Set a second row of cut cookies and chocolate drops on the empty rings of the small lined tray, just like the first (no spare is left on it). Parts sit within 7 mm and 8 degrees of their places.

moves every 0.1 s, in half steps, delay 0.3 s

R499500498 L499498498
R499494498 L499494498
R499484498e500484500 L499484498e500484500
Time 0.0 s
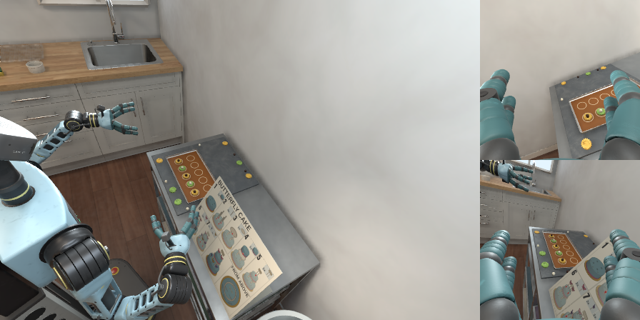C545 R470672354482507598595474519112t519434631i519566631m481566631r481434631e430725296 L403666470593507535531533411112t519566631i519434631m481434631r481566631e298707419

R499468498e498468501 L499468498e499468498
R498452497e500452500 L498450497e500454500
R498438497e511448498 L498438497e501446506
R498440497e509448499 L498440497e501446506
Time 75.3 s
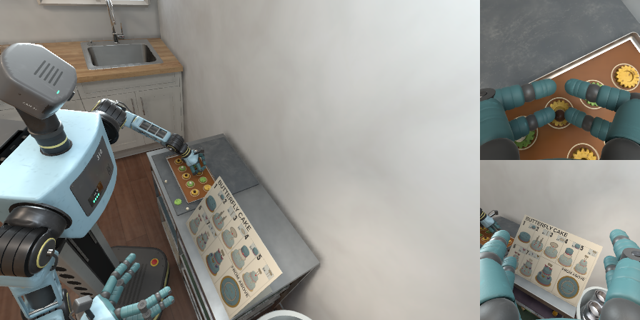C545 R467644298564507577575474440112t519434631i519566631m481566631r481434631e397698291 L484732463563578503503501400007t519512608i519489608m481487609r481513608e378666478

L499512498497500499500
L499524498
L500526500
L500518500
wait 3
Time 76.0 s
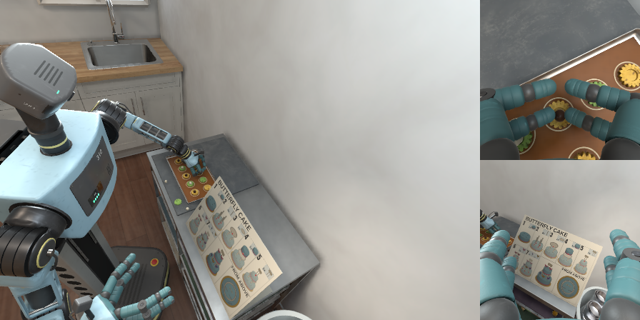C545 R467644298564507577575474440112t519434631i519566631m481566631r481434631e397698291 L484736463563578502503499400007t519512608i519489608m481487609r481513608e379668477

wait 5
Lt500501500i500499500m500500499r500500499
Lt500503500i500497501m500498500r500502500
Lt500504501i500495502m500497501r500503501
Lm500497501r500503501
Li500497501
Lt500501500
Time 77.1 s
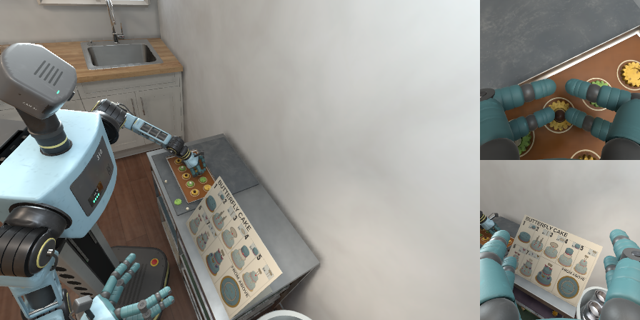C545 R467644298564507577575474440112t519434631i519566631m481566631r481434631e397698291 L484737463563578502503499400011t519514608i519487608m481486609r481514608e379668477

L497496499
L497492499
L499482498
L499472498
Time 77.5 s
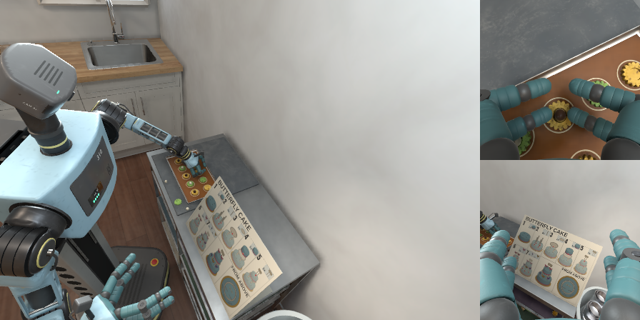C545 R467644298564507577575474440112t519434631i519566631m481566631r481434631e397698291 L484737463563578502503499400017t519516609i519484609m481484609r481516609e379668477

L497468483501508502500
L496470463499516503500
L494474440499526503500
L490480424500532504500
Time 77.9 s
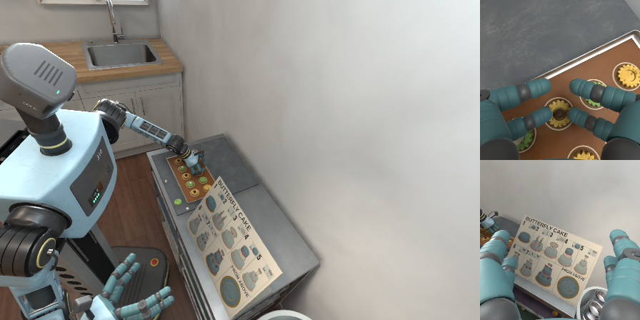C545 R467644298564507577575474440112t519434631i519566631m481566631r481434631e397698291 L484733463563578501502499400017t519517609i519484609m481484609r481516609e378666478

L488486413500538504500
L489490410500542504500
L489494410499542503500
L487496411500544504500
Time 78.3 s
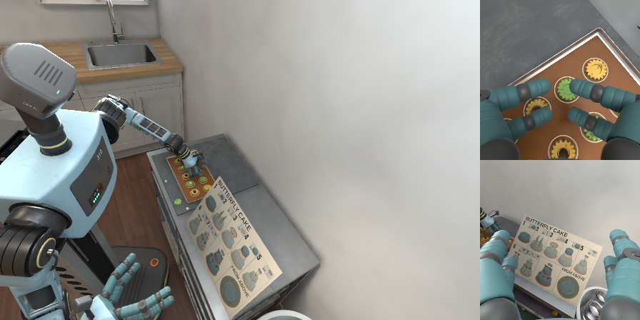C545 R467644298564507577575474440112t519434631i519566631m481566631r481434631e397698291 L482729450560579490484500401017t519517609i519484609m481484609r481516609e381661481

L486500412500544504500
L487500414500544504500
L486504417499544503500
L487504419501544502500
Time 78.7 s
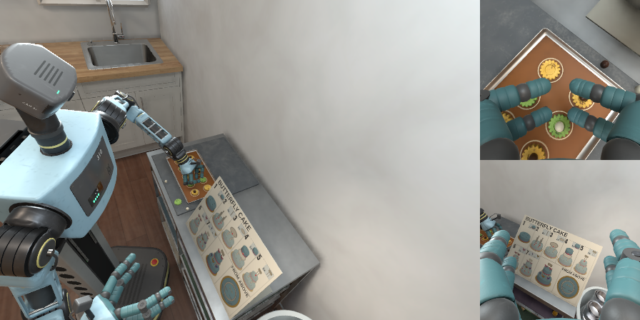C545 R467644298564507577575474440112t519434631i519566631m481566631r481434631e397698291 L480728434554581476459500409017t519517609i519484609m481484609r481516609e389658485

L485508420502544503500
L485510420502542503500
L485514420502544503500
L486518421501542502500
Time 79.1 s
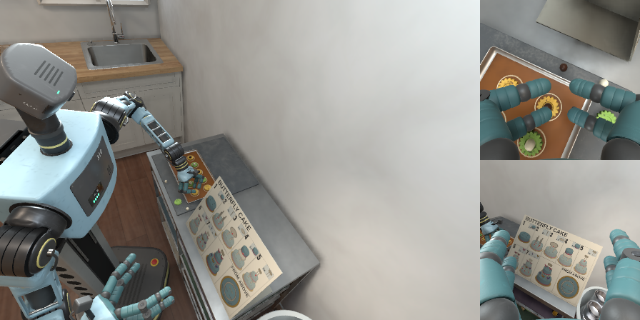C545 R467644298564507577575474440112t519434631i519566631m481566631r481434631e397698291 L478729419544582464437500423017t519517609i519484609m481484609r481516609e397661485

L487520433501538502500
L488520446501530502500
L491518463501520502500
L493516478501514502500
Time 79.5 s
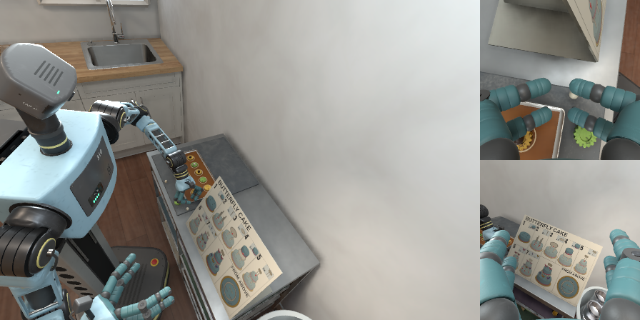C545 R467644298564507577575474440112t519434631i519566631m481566631r481434631e397698291 L475733405533583456419500441017t519517609i519484609m481484609r481516609e402670480

L495510489
hold
L499500498
hold
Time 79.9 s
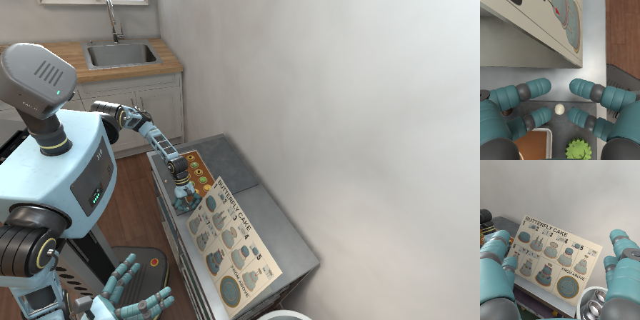C545 R467644298564507577575474440112t519434631i519566631m481566631r481434631e397698291 L474736400527584453413500450017t519517609i519484609m481484609r481516609e405673477

hold
hold
hold
L499500503
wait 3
L497510499
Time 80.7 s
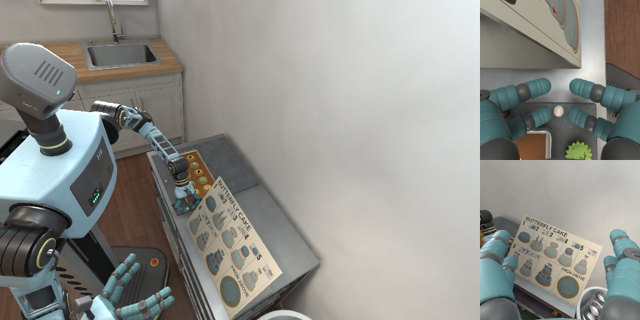C545 R467644298564507577575474440112t519434631i519566631m481566631r481434631e397698291 L474736400527584453413500450017t519517609i519484609m481484609r481516609e405674477

L496522498499502498500
L498526497
L499520498
hold
L498504501
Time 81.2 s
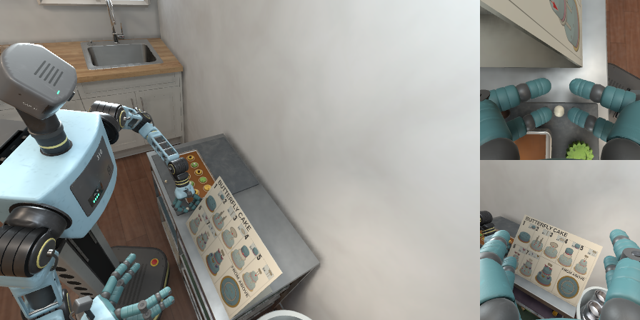C545 R467644298564507577575474440112t519434631i519566631m481566631r481434631e397698291 L474738400527584452413500451017t519517609i519484609m481484609r481516609e405674477

hold
hold
L497500502t500495500i500505500m500505500r500495500
hold
Lt500495500i500505500m500505500r500495500
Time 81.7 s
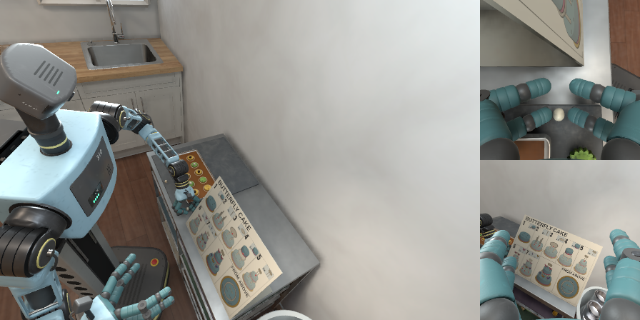C545 R467644297564507577575474440112t519434631i519566631m481566631r481434631e397698291 L474740400527584452413500451017t519517609i519484609m481484609r481516609e405675476

L498500501t500500499i500501499m500501499r500499499
L498500501t500500499i500501498m500502498r500498498
hold
hold
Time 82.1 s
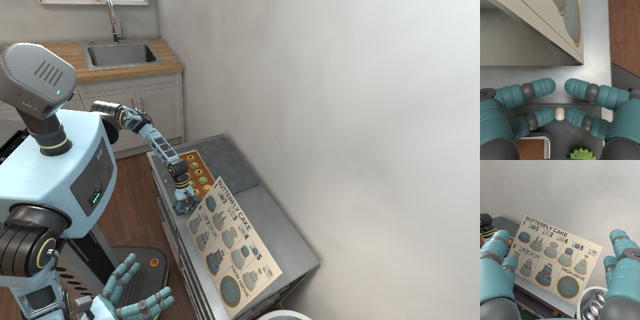C545 R467644298564507577575474440112t519434631i519566631m481566631r481434631e397698291 L474740400527584452413500451008t519512608i519488608m481487609r481513609e404675476

hold
L500496500r500499499
L500492500
L498482501
L499474503500498500500m500501499
L502466515500490500500
L508462532500482500500
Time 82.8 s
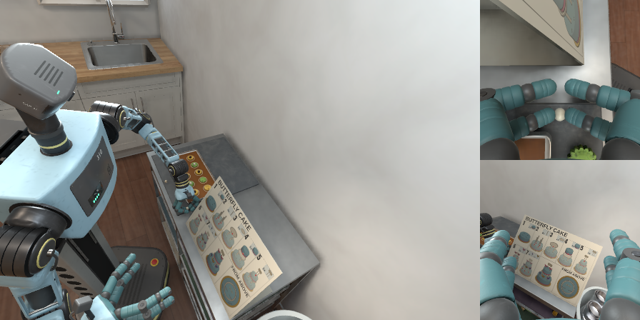C545 R467644298564507577575474440112t519434631i519566631m481566631r481434631e397698291 L474739400527584452413500451007t519512608i519489608m481487608r481513608e405674477

L518462555500472500500
L524468572500464500500
L530476585500458500500e479454527
L531482591500456500500e480454524
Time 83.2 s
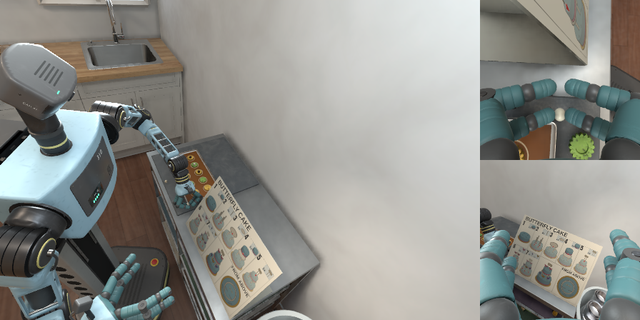C545 R467644298564507577575474440112t519434631i519566631m481566631r481434631e397698291 L476733405531584455418500443007t519512608i519489607m481487608r481513608e403669481

L531490599500456500500e480456522
L531494603502454499500
L533500606502454499500
L534506608502454499500
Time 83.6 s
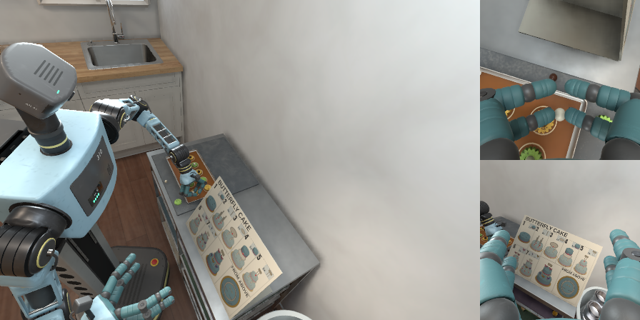C545 R467644298564507577575474440112t519434631i519566631m481566631r481434631e397698291 L481729422542584464436499423007t519512608i519489607m481487608r481513608e400660485

L529512595502462499500
L523516578502470499500
L514518553502480499500
L508516532502486499500
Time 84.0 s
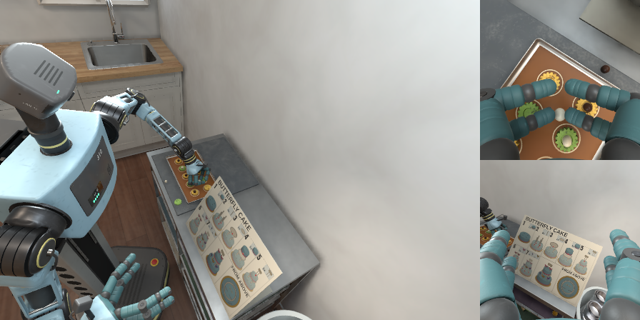C545 R467644298564507577575474440112t519434631i519566631m481566631r481434631e397698291 L488730441550584477459499409007t519512608i519489607m481487608r481513608e398655488

L502510515
hold
L498500501
hold
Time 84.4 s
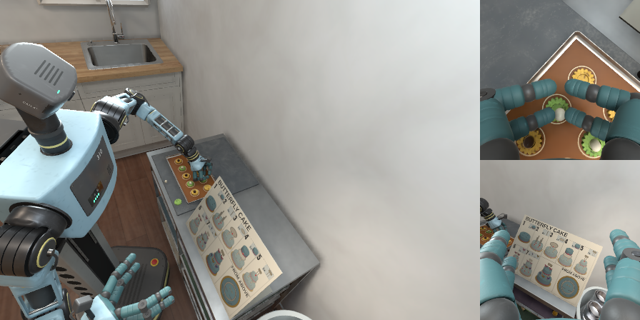C545 R467644298564507577575474440112t519434631i519566631m481566631r481434631e397698291 L490733448552584482468500405007t519512608i519489607m481487608r481513608e397657487

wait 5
L500512500
L502524499
L502526499
L499518498501498502500
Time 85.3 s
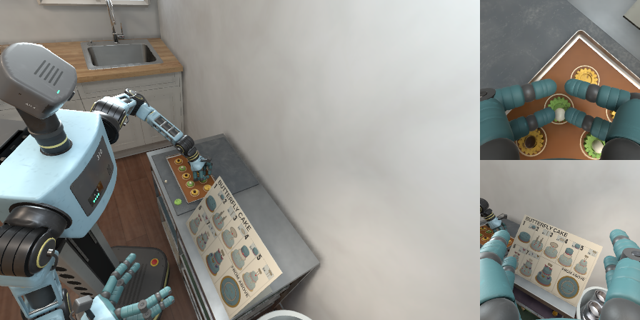C545 R467644298564507577575474440112t519434631i519566631m481566631r481434631e397698291 L490733449552584483468500405007t519512608i519489607m481487608r481513608e397657487

L497508499
L497502499500500500500
hold
hold
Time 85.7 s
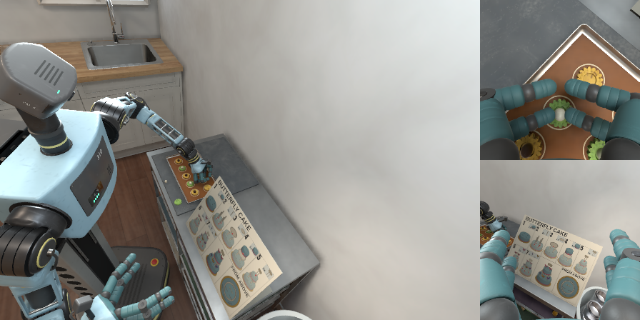C545 R467644298564507577575474440112t519434631i519566631m481566631r481434631e397698291 L490737449552584483469500405007t519512608i519489607m481487608r481513608e397661485

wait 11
Lt500502501i500498501m500499500r500501500
Lt500504501i500495502m500497501r500503501
Lt500504501m500497501r500503501
Li500496501m500497500
Lm500498500
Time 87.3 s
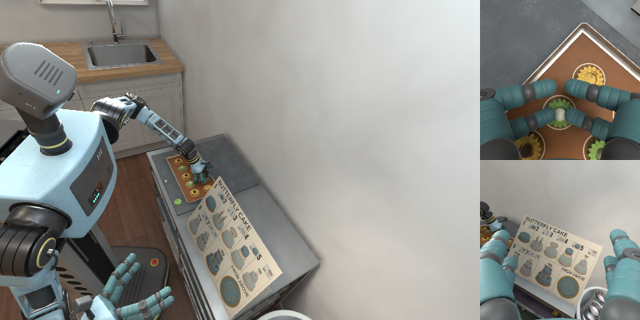C545 R467644298564507577575474440112t519434631i519566631m481566631r481434631e397698291 L490737449552584483469500405009t519513609i519488608m481487609r481514609e397661485

Lr500501500
L499494498
L499486498
L499474498
L497468492500504500500
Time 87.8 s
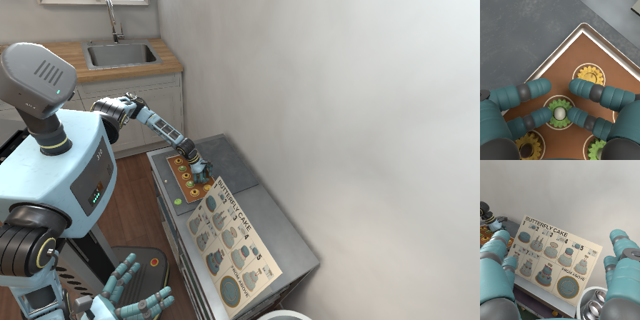C545 R467644298564507577575474440112t519434631i519566631m481566631r481434631e397698291 L490737449552584483469500405016t519516609i519484609m481483609r481516609e397661485

L497468476501512502500
L499472456501524502500
L499478437501532502500
L498484426498540501500
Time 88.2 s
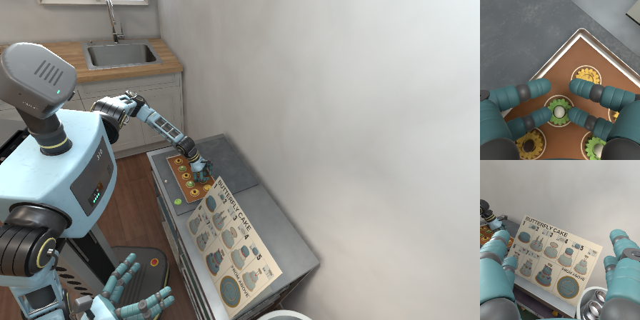C545 R467644298564507577575474440112t519434631i519566631m481566631r481434631e397698291 L490733448552584482467500405017t519516609i519483609m481483609r481516609e398657487

L497490419498544501500
L498496417500546500500
L497500415500546500500
L497506415501546502500
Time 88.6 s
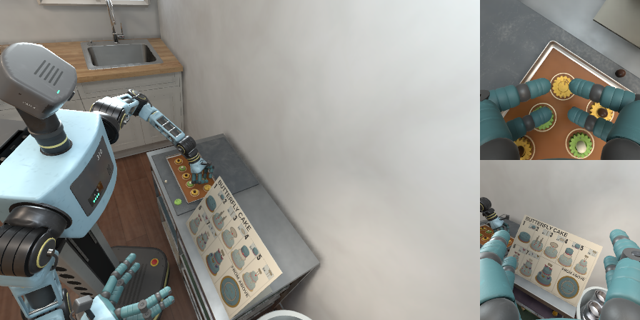C545 R467644298564507577575474440112t519434631i519566631m481566631r481434631e397698291 L490730437546584473449500414017t519516609i519483609m481483609r481517609e402658486

L495512416501544502500
L496518425501542502500
L495522439500534500500
L497522457498526501500
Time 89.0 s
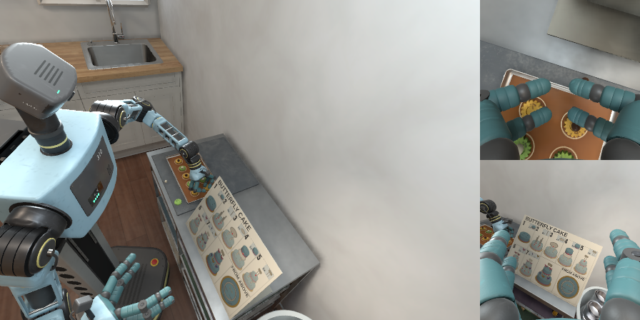C545 R467644298564507577575474440112t519434631i519566631m481566631r481434631e397698291 L490730421536585462427500432017t519516609i519483609m481483609r481517609e408667482

L496522474498516501500
L498514485500510500500
hold
L498502497
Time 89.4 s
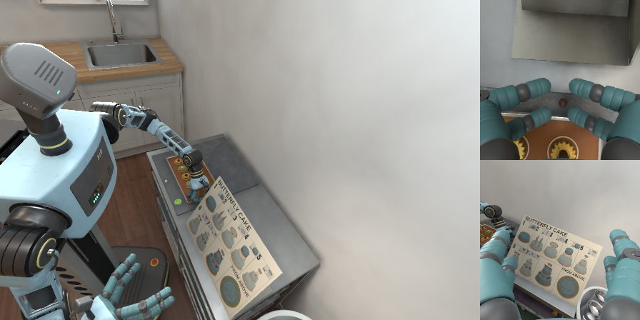C545 R467644298564507577575474440112t519434631i519566631m481566631r481434631e397698291 L489734411527585455415500448017t519516609i519483609m481483609r481517609e412673477

hold
hold
hold
L500512500
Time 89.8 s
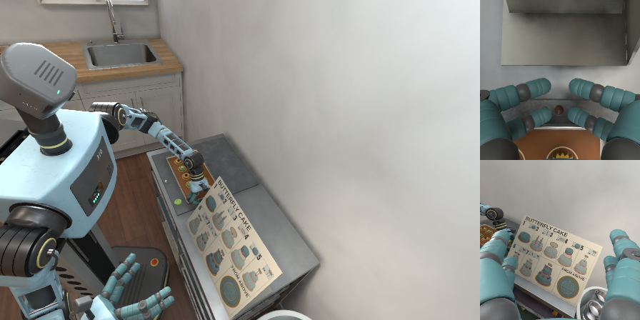C545 R467644298564507577575474440112t519434631i519566631m481566631r481434631e397698291 L489736410526585455413500450017t519516609i519483609m481483609r481517609e413673476

L500522500
L500526500
L497518499499500498500
L497510499
hold
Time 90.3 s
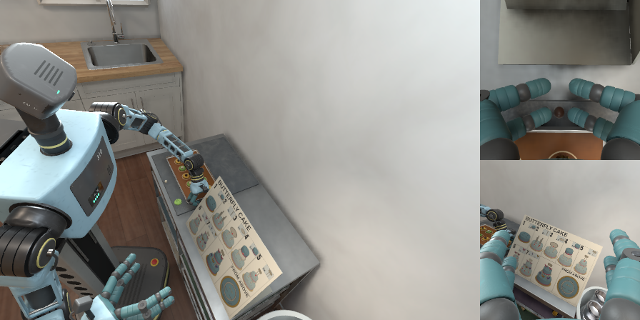C545 R467644298564507577575474440112t519434631i519566631m481566631r481434631e397698291 L489739410526585455413500450017t519516609i519483609m481483609r481517609e413675475

hold
hold
L498502501t500495500i500505500m500505500r500495500
L497500502
Lt500495500i500505500
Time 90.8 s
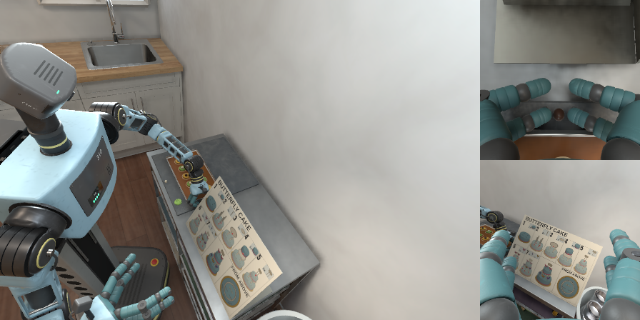C545 R467644298564507577575474440112t519434631i519566631m481566631r481434631e397698291 L489740409526585455413500450017t519516609i519483609m481483609r481516609e412675475

Lt500497500i500504500
Lt500499499i500502499m500502499r500498499
L498502501
hold
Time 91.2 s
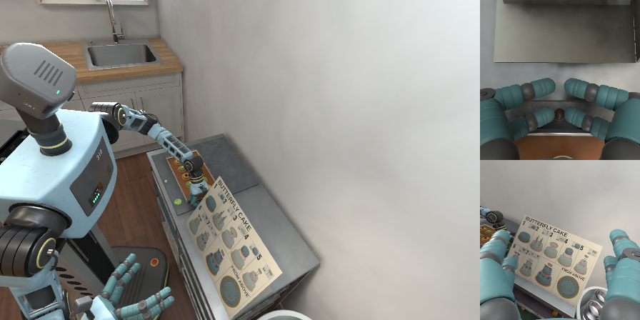C545 R467644298564507577575474440112t519434631i519566631m481566631r481434631e397698291 L489740410526585455413500450005t519510609i519489609m481487609r481513609e412675475

L498500501i500500499
L498498501
L498494501
L498484501
L498474501500498500500
L501466509500492500500
L504462518500482500500e489488512
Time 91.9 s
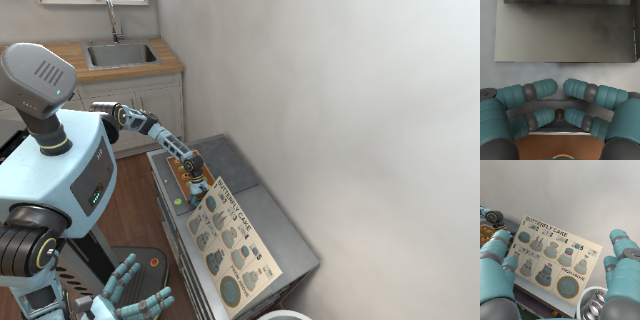C545 R467644298564507577575474440112t519434631i519566631m481566631r481434631e397698291 L489739410526585454413500450004t519510608i519490608m481487609r481512609e412674476

L512462535500472500500
L515466547500464500500
L518474559500460500500
L518484567500456500500
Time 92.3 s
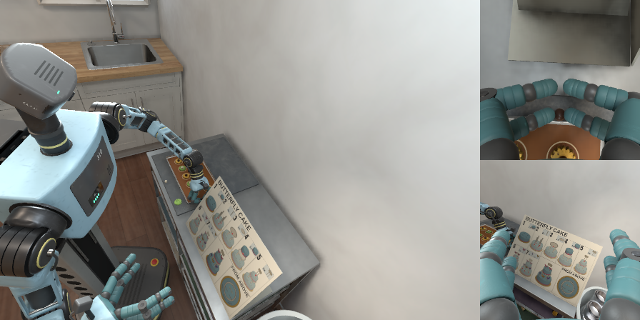C545 R467644298564507577575474440112t519434631i519566631m481566631r481434631e397698291 L490733413530585457418500442005t519510608i519490608m481487609r481512609e411672478

L520494570500454500500
L519502568500456500500
L516508560502462499500
L512512546502470499500
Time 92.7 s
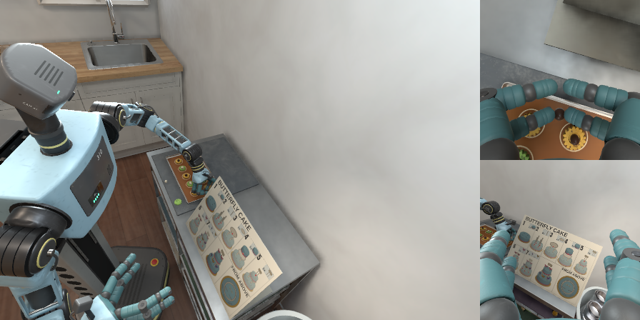C545 R467644298564507577575474440112t519434631i519566631m481566631r481434631e397698291 L494730425540585466436499423005t519510608i519490608m481487609r481512609e407667481

L507514531502478499500
L503514520500486500500
hold
L499504503
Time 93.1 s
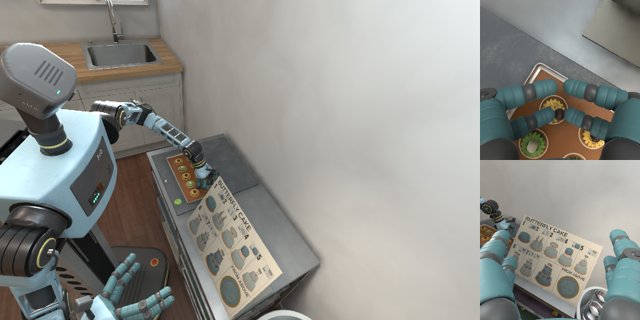C545 R467644298564507577575474440112t519434631i519566631m481566631r481434631e397698291 L497732434546585475453500412005t519510608i519490608m481487609r481512609e405667482

hold
hold
hold
L497512499
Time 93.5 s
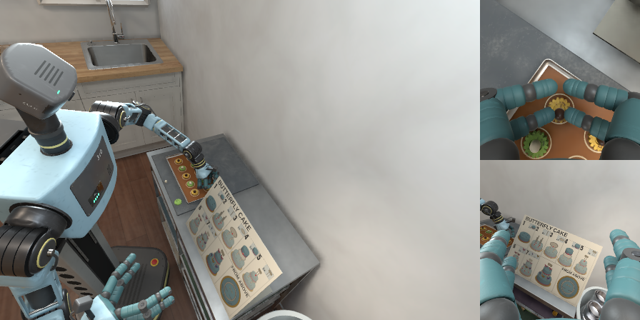C545 R467644298564507577575474440112t519434631i519566631m481566631r481434631e397698291 L497733435547585477456500410005t519510608i519490608m481487609r481512609e405668481

L497524499502500499500
L497526499
L497516499
L498508501
hold
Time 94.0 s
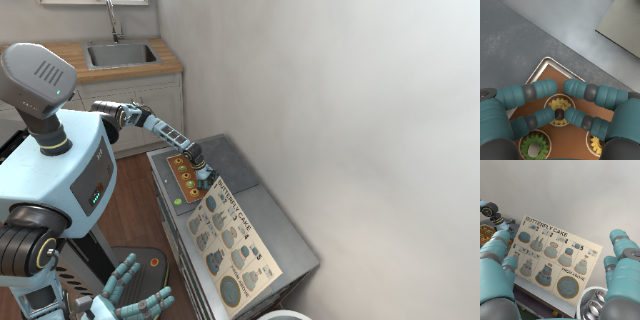C545 R467644298564507577575474440112t519434631i519566631m481566631r481434631e397698291 L497736435547585477456500410005t519510608i519490608m481487609r481512609e405669480

hold
L497498499
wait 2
Lt500502500i500498500m500500499r500500499
Lt500504501i500496501m500498500r500502500
Lt500506501i500494501m500497500r500504500
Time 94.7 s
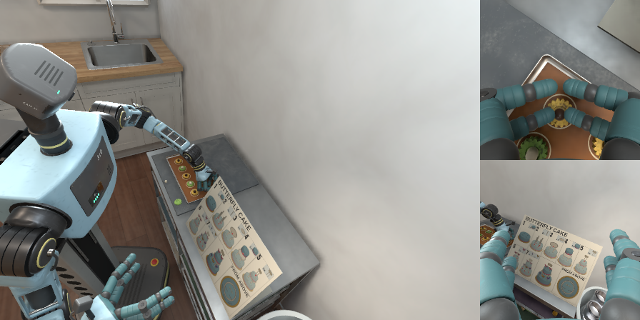C545 R467644298564507577575474440112t519434631i519566631m481566631r481434631e397698291 L497738435547585477456500410005t519511608i519489608m481487609r481513609e405670480

Li500495501
hold
hold
L497494499
L497490499
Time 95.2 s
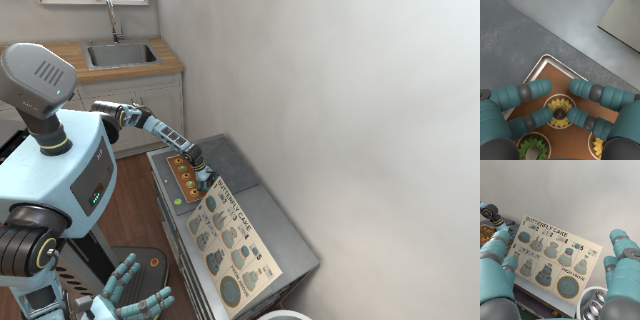C545 R467644298564507577575474440112t519434631i519566631m481566631r481434631e397698291 L497738435547585477456500410017t519517609i519484609m481484609r481516609e405670480

L497480499
L500470500
L500454500
L499446498
L497458499
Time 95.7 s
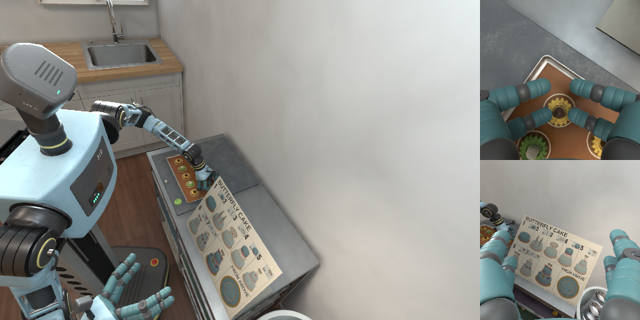C545 R467644298564507577575474440112t519434631i519566631m481566631r481434631e397698291 L497735435547585477456500410017t519517609i519483609m481484609r481517609e405668481

L497478499
hold
hold
hold
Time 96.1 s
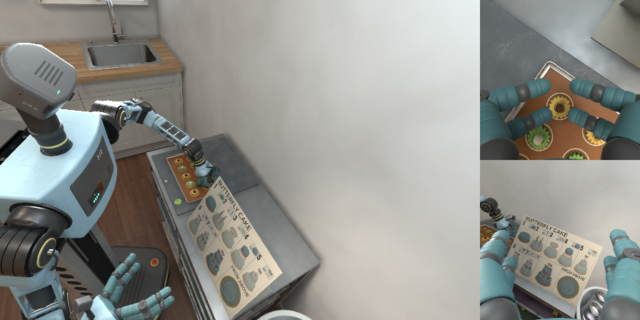C545 R467644298564507577575474440112t519434631i519566631m481566631r481434631e397698291 L497728435547585477456501410017t519517609i519483609m481484609r481517609e405664483

L495474496501498502500t500510502i500490502m500490502r500510502e499496503
L492446491502498503500t500521512i500477515m500476515r500523515
L481420477501502506500t500525521i500474522m500474522r500526522
L469410465503506508500t500517517m500480518
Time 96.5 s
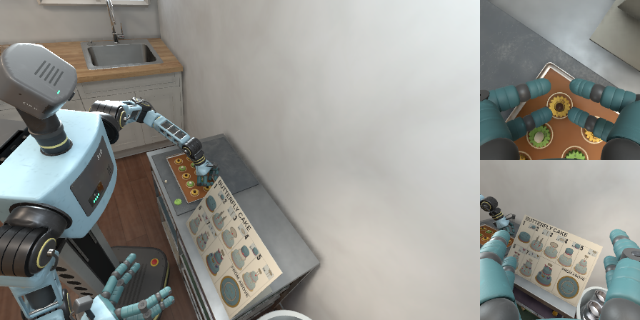C545 R467644298564507577575474440112t519434631i519566631m481566631r481434631e397698291 L497726435547585477456500410021t519519610i519482609m481482609r481518609e405664484

L460416454503508508500
L459430453503510508500t500502503
L465450458501508506500t500501501
L473464468503508505500
